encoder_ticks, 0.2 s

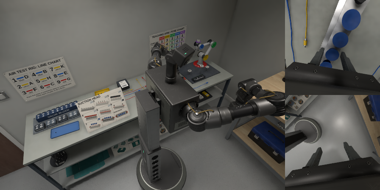R joints 105 24 -113 104 -70 9 99, 514 -182 258, 0 0 -100, 94 -33 0, 70. L joints 82 64 -115 77 -58 3 -70, 462 577 88, 0 0 -100, -8 100 0, 54. Torso joints 889. Base. Camera -364 -653 1248, 24 68 -69, 92 -39 -7
3241,2319,762,3235,1247,2150,3171,70,2982,2773,743,2925,1388,2085,1251,54,889,0,0,2048

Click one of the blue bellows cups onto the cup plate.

3241,2320,763,3237,1247,2149,3172,70,3011,2788,749,2951,1355,2081,1256,54,889,0,0,2048
